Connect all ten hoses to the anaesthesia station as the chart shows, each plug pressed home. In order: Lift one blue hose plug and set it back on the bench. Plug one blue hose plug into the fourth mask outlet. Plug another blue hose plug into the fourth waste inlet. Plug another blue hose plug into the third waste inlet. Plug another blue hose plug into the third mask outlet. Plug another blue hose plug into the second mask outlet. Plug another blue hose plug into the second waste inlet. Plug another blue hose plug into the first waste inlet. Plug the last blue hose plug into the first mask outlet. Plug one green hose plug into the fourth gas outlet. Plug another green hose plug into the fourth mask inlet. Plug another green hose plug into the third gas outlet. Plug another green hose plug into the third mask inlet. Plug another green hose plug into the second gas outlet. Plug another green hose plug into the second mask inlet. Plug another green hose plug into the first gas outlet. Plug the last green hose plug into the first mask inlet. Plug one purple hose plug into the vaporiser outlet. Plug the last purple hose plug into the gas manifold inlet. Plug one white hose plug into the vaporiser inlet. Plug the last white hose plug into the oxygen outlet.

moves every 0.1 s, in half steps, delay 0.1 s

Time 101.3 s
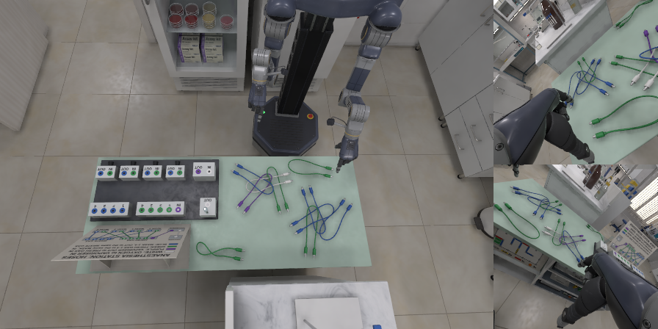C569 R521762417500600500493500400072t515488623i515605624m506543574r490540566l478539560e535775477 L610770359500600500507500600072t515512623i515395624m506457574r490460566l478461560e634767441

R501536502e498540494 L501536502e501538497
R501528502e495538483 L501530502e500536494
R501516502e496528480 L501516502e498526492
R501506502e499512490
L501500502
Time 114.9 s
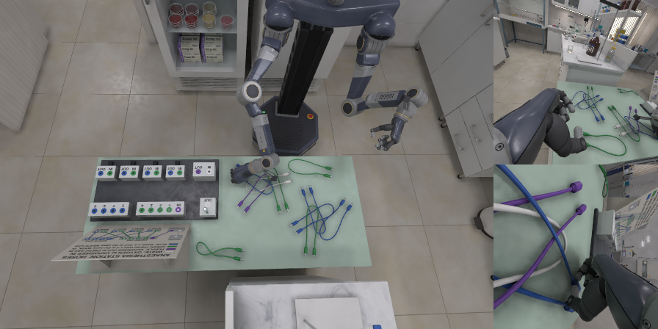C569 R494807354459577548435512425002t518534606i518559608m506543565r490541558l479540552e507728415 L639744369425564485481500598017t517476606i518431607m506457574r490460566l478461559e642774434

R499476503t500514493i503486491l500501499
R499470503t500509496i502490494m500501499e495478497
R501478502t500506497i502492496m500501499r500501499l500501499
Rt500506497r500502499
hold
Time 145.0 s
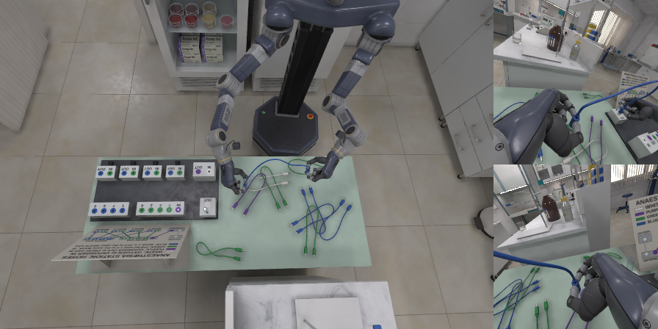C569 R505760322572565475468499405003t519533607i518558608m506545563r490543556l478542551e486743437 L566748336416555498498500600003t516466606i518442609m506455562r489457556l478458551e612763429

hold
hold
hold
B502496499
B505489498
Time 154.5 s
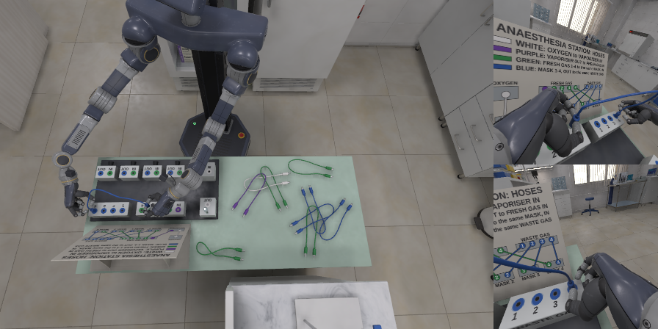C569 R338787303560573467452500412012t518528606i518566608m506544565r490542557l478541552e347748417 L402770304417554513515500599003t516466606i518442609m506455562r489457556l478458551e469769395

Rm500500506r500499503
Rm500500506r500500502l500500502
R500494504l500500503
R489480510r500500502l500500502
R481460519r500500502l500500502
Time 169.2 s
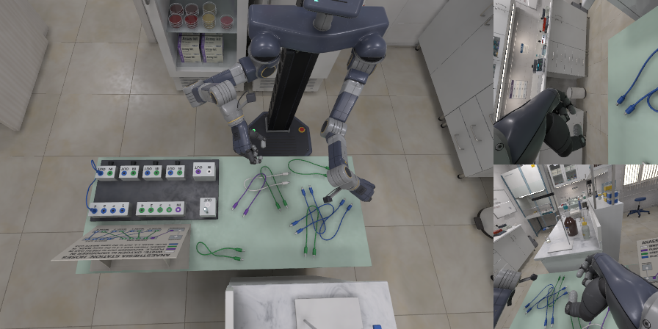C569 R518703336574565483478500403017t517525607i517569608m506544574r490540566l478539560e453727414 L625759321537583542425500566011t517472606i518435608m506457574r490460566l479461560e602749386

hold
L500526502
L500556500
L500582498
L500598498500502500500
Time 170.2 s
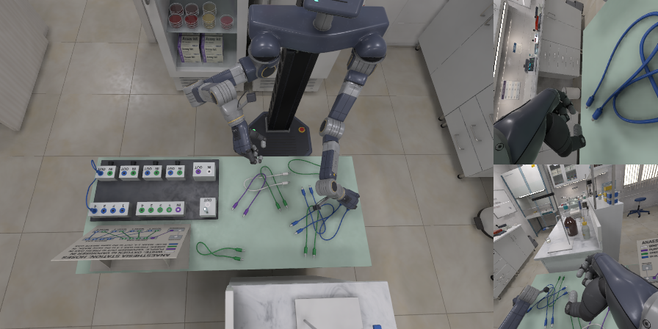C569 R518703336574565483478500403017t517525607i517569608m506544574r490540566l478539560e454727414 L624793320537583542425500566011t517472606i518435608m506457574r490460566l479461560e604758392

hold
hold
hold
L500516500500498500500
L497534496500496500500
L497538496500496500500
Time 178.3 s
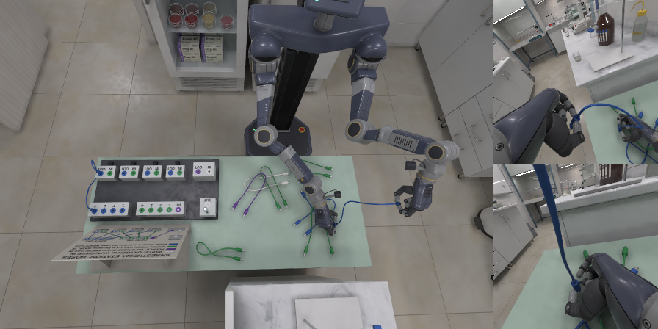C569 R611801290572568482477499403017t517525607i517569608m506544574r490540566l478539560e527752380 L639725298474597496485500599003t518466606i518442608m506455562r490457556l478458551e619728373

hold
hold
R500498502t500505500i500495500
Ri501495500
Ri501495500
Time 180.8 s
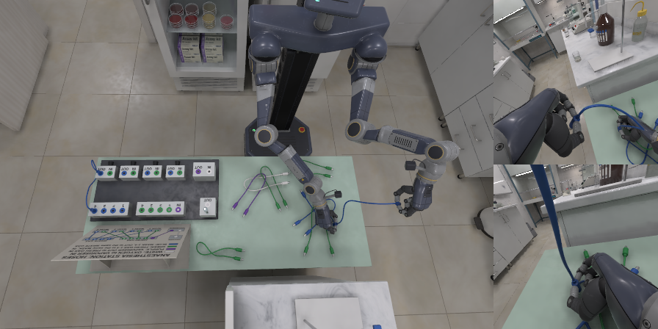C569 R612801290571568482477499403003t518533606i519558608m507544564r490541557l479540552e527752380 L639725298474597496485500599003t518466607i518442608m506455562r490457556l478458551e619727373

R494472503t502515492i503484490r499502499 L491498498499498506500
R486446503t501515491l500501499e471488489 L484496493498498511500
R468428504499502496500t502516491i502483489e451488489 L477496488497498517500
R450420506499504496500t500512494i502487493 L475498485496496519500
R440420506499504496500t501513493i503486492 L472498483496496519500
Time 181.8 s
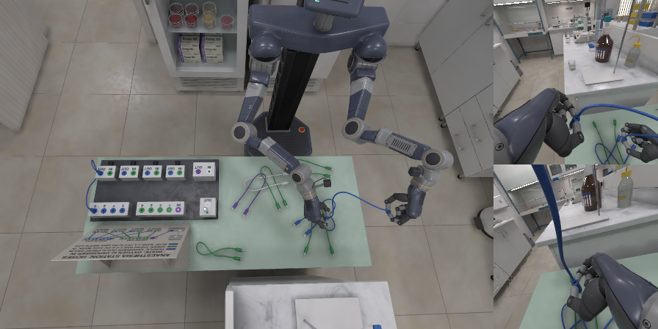C569 R589768291574563477470500405003t518533607i519557608m507545563r490543556l478542551e503750381 L628724289448584489479500598003t517466607i518442608m506455562r490457556l478458551e616727373

R436422504499504494500e454480505 L475498485494496522500
R436424506499504494500e456478505 L475498485496496519500
R436422504499504496500e458476506 L475496485494496520500
R438422504499504496500e462474505 L475496485494496520500
R438422504497504494500t501515492i503485491e464474505 L475498485494494520500
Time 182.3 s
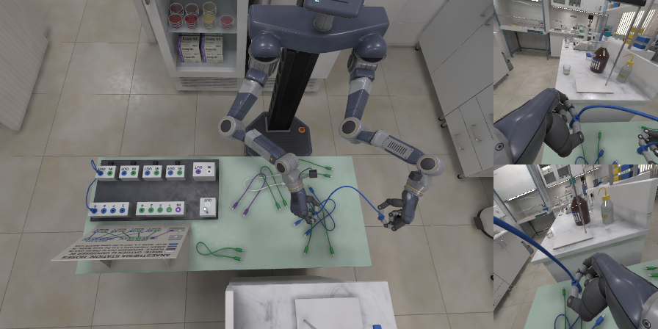C569 R571746292576559473466500406003t518533607i519557608m507545563r490543556l478542551e490744383 L620723284433572482476501597003t517466607i518442608m506455562r490457556l478458551e612727374

R438424504497506494500t500510495i502489494m500500499r500501499e465472507 L474498483494494522500
R438424506499506496500t500507496i502491495 L474498483494496522500
R442428505499504496500 L477498486493496518500
R454442503499502496500 L482498489494496513500
R470460504500502498500 L489496494496498511500
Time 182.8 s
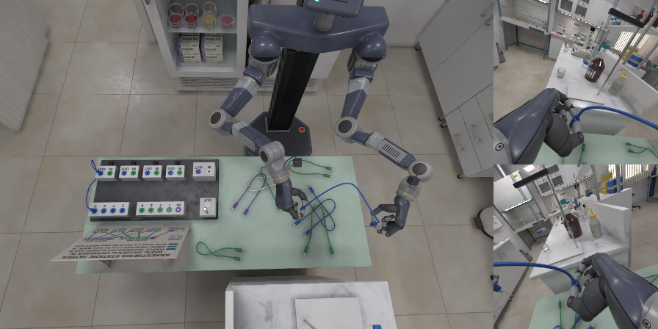C569 R554726293577555468461500408003t518533607i520557609m507545562r490543555l478542551e480737385 L612723279422557476471501596003t517466607i518442608m506455562r490457556l478458551e608729375

R486482503 L496498499
hold
R500498502
hold
hold
hold
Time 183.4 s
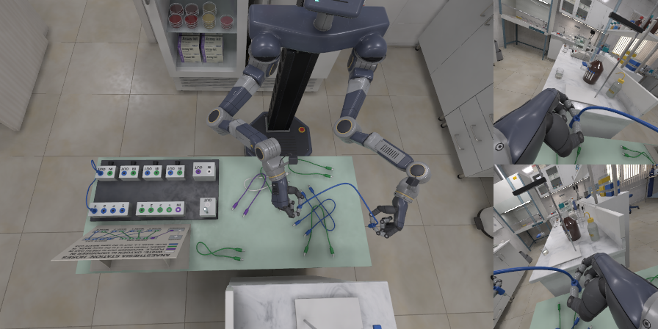C569 R551722293577555467461500408003t518533607i520557609m507545562r490543555l478542551e478735386 L611722278420554475471501596003t517466607i518442608m506455562r490457556l478458551e608729376

R503500504
R504500501
L503500504
hold
hold
L500498502
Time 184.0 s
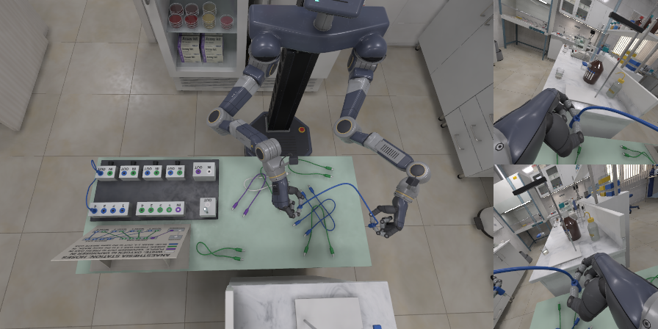C569 R552722293577555467461500408003t518533607i520557609m507545562r490543555l478542551e478735386 L611722278420554475471501596003t517466607i518442608m506455562r490457556l478458551e608729376

B501496497
B502487488
B504475477
R488500502500500498500 B506463467
B507453458
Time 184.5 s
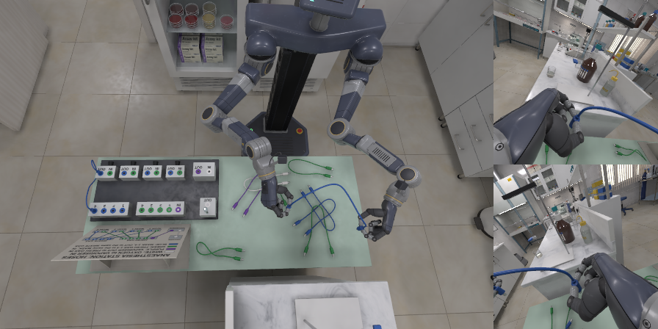C569 R537722292575555464456500410003t518533607i520557609m507545562r490543555l478542551e470735388 L596722275418554479476501597003t517466607i518442608m506455562r490457556l478458551e599729373

Lt502484491 B507446451
B508441447
B508440446
B508441447
B507445450
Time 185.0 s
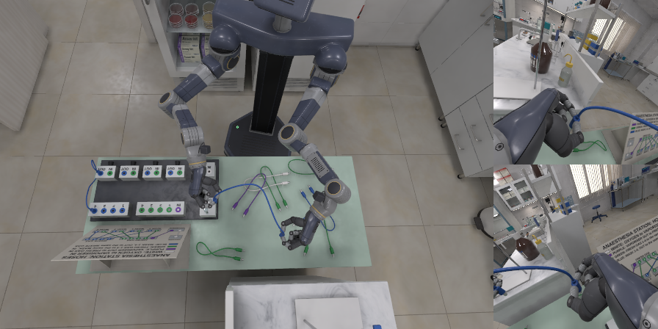C569 R471722299567555450440500420003t518533607i520557609m507545562r490543555l478542551e427735405 L525723270416554495495501600003t517466607i518442608m506455562r490457556l478458551e551729366

B507451456
B506461464
B504472474
B502484485
B502493493
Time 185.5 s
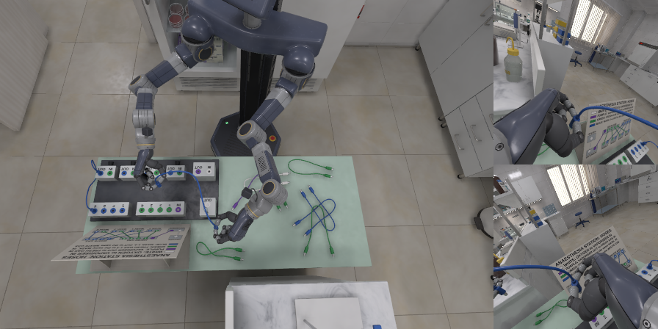C569 R427722312560554441429500429003t518533607i520557609m507545562r490543555l478542551e396735425 L476722276416555507509501600003t517466607i518442608m506455562r490457556l478458551e512729367

Rt501507496m500500501 B506492490
B512482480
B519470468
Rt501509496i500489494 B525460457
R484502505t501511494i501488492 B528453449
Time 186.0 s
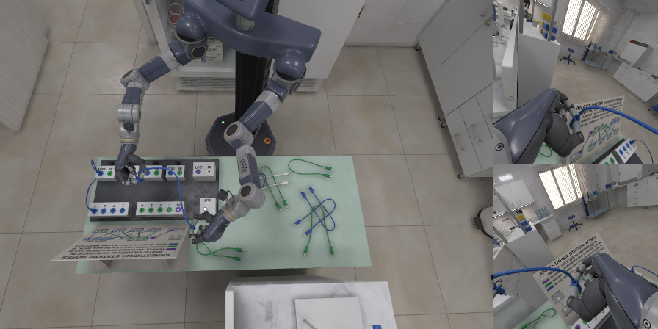C569 R405722316554555436424500435003t519533607i520557609m507545563r490543555l478542551e383735431 L452722276417554514517501599003t517466607i518442608m506455562r490457556l478458551e495729366

Rt501508496i501491494 B530449444
Ri502491495 B531448443
B531449444
B528453448
B525459454
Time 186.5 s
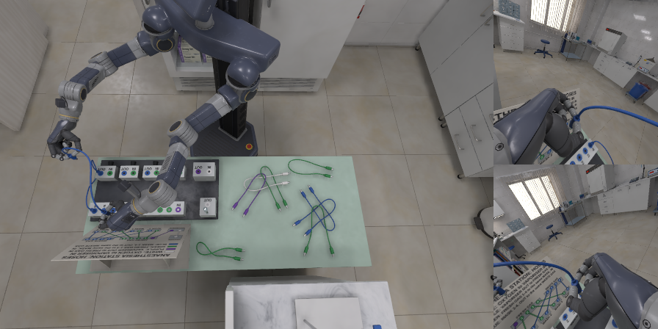C569 R342722338539555426412500453003t519533607i519557608m507545563r490543555l478542551e347735454 L379723290422554531538501593003t517466607i518442608m506455562r490457556l478458551e443729367

B520466463
B515476473
B508488486
hold
Rt500509496i502490494
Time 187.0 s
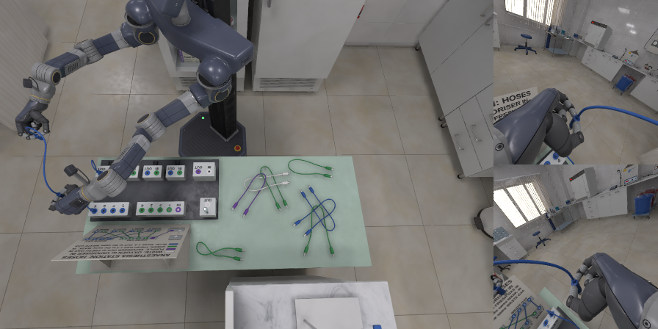C569 R314723355532554422407501463003t519533607i519557608m507545563r490543555l478542551e329735472 L345722302426555539547501588003t517466607i518442608m506455562r490457556l478458551e413729373

Rt500508496
Ri501491495
hold
hold
hold
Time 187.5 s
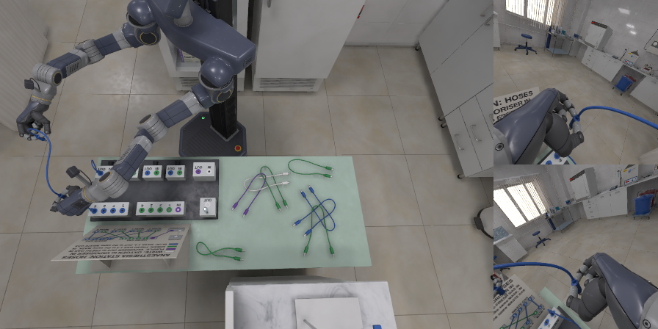C569 R315722354532555422407500463003t519533607i518557608m507545563r490543555l478542551e329735472 L346723302426554539547501588003t517466607i518442608m506455562r490457556l478458551e413729373

hold
hold
hold
hold
hold
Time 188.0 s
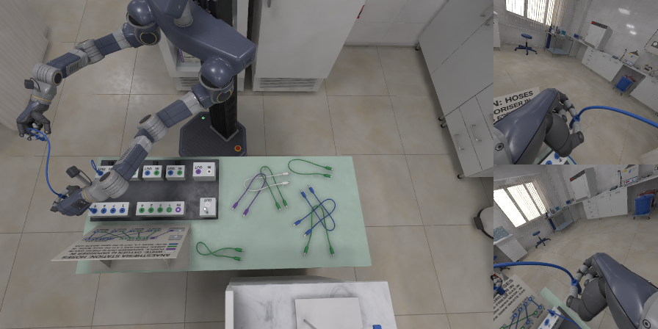C569 R315722354532555422407500462003t519533607i518557608m507545563r490543555l478542551e329735472 L347722302426554539547501588003t517466607i518442608m506455562r490457556l478458551e413729373

hold
R503502502t499507496 L503502502
R503520502 L503526502
R503542502 L503554502
R503564502 L503580502
R505578503e519546515 L505598503
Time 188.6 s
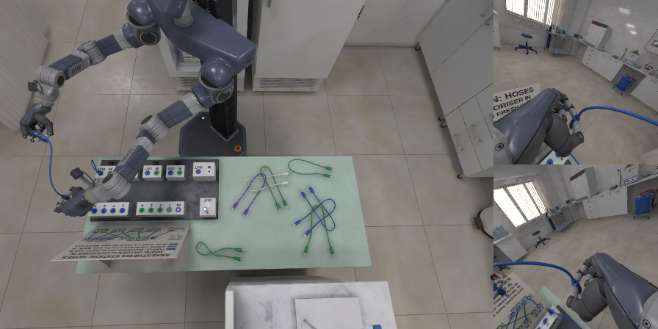C569 R315727354532555422407500463003t519533607i518557608m507545563r490543555l478542551e330739472 L347729302426554539547501588003t517466607i518442608m506455562r490457556l478458551e414733374

R505582503e522546517 L504606505
R505582503500502500500e524546514 L505604503
R507582504e527546513 L505604503500502500500
R507582504e527544513 L505604503
R504584505e528540512 L506604502
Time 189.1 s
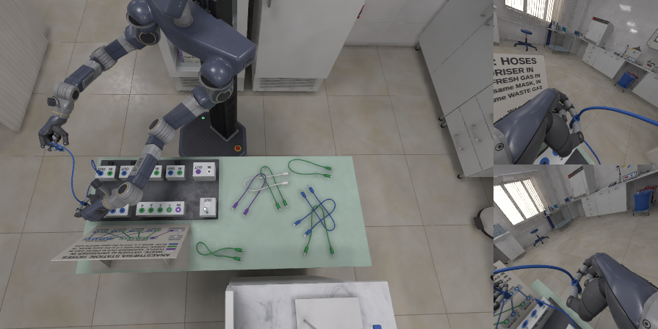C569 R316750355531555422407500463003t519533607i518557608m507545563r490543555l478542551e336752477 L347757303426554540548501588003t517466607i518442608m506455562r490457556l478458551e418746378

R504580505e527536511 L503600502
R505562503e522528507 L503578502
R503542502t499507496e515518503 L503552502
R502520501499502502500e507506500 L502524501
Re501500498 L502508501
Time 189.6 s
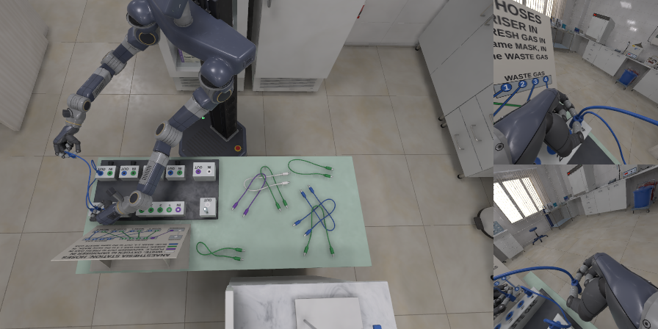C569 R317769355531555422407500463003t519533607i518557608m507545563r490543555l478542551e343761480 L348781303426554540548501588003t517466607i518442608m506455562r490457556l478458551e422753379

hold
hold
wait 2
L501496503
hold
hold
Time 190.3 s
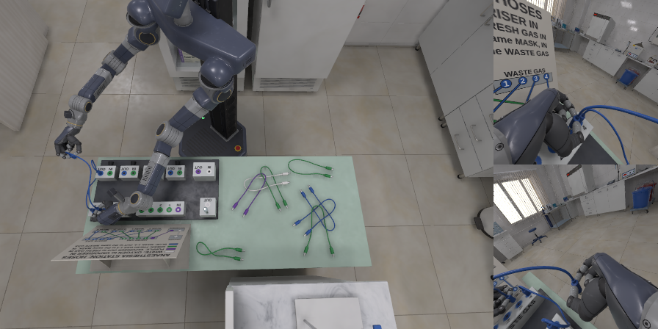C569 R317770355530554422407500464003t519533607i518557608m507545563r490543555l478542551e343761480 L348782303426554540548501588003t517466607i518442608m506455562r490457556l478458551e423753379

hold
L503506499
L503512499
L503512499
L503510499
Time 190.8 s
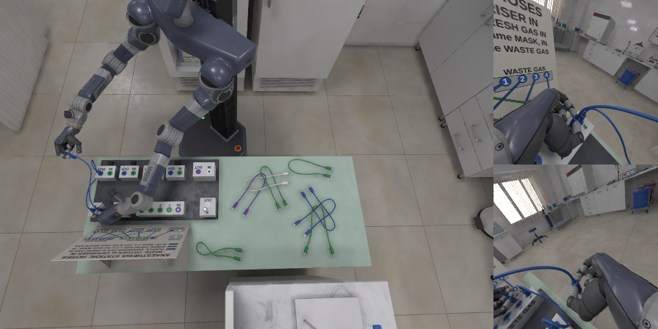C569 R317770355530554422407500464003t519533607i518557608m507545563r490543555l478542551e343761480 L348784303426554540548501588003t517466607i518442608m506455562r490457556l478458551e423753378

L504510501
L503508502
L502504501
hold
Rt498507496i502491494
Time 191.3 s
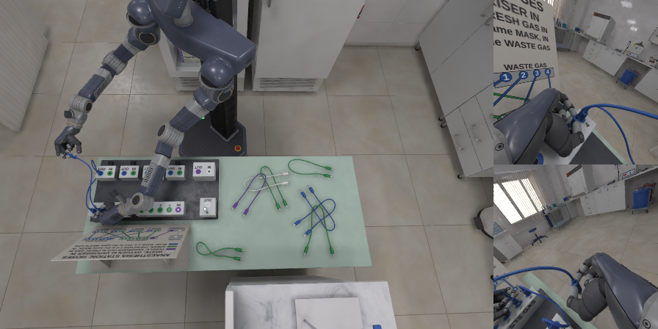C569 R317770355530554422407500464003t519533607i518557608m507545563r490543555l478542551e343761480 L348786302426554540548501588003t518466607i518442608m506455562r490457556l478458551e424754378

hold
Lt502486493i504515489
L501502503493500488500t501489495i503514491
L502502501487500477500t501490496i503512492
L503504502485500473500t500491496i502511493
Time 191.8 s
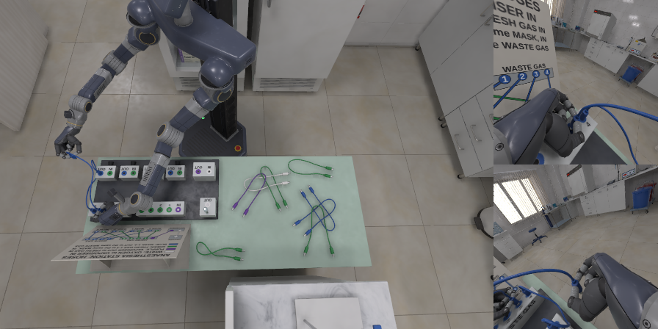C569 R317770355530554422407500464003t517533607i518557608m507545563r490543555l478542551e343761480 L348787302430560538548501588003t518467607i518442608m506455562r490457556l478458551e423754378

L503506502485500473500t500492497i501510494
L503506502491500482500t500493497i501509494
hold
L503502502500500500500i502508495
hold
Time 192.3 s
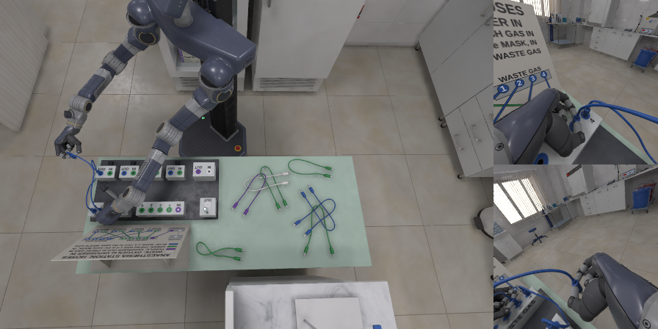C569 R316770355530554422407500464003t517533607i518557608m507545563r490543555l478542551e343761480 L349788302440573532548501588003t519467607i520443607m506455562r490457556l478458551e422754380

Lt499494497
Lt500491496i501510494m500500501
L503500502t500485492i502514490r500500501
L504500501t501483491i503516489
L504508501t501482491i503517489r500499500
L503516502
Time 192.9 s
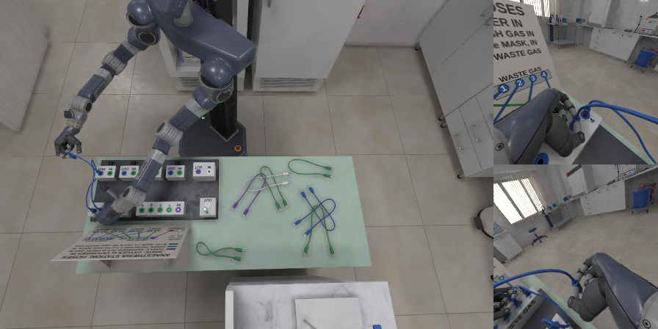C569 R316770355530554422407500464003t517533607i518557608m507545563r490543555l478542551e343761480 L349788302440573532548501588003t519467607i519443607m506455563r490458557l478458551e422754380

L503522502
L503526502
L503526502
hold
L503510502
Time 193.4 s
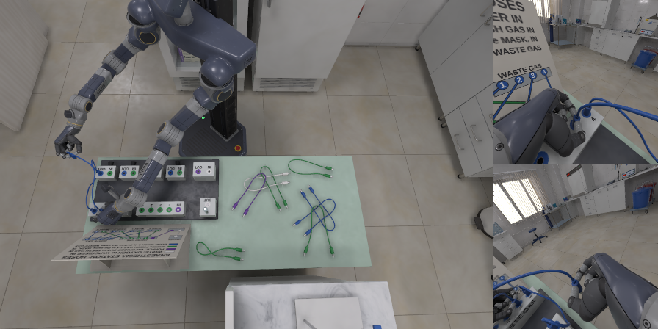C569 R317770356530554422407500464003t517533607i518557608m507545563r490543555l478542551e343761480 L349790302439573532548502588003t520467607i519443607m506455563r490457556l478458551e423754380

L503504502
hold
hold
L503502502
hold
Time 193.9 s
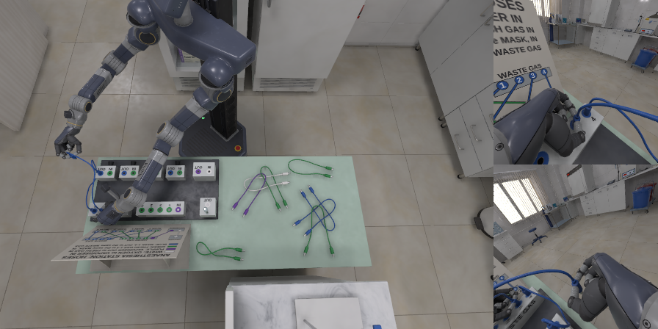C569 R317770355530554422407500464003t517533607i518557608m507545563r490543555l478542551e343761480 L349790302440573532548501588003t519467607i519443607m506455563r490457556l478458551e423755380

Lt500487493i502513492
L503500502t500496498i501504498
Lt500501500i500499500
Lt500503500i500498500
L504496501t500504501i499496500
L512486496t500505501i499495500
L517476492t499504500i499492500m500501505r500500503l500500503
L512482496t498502499i499494500m500502507r500502506l501502505
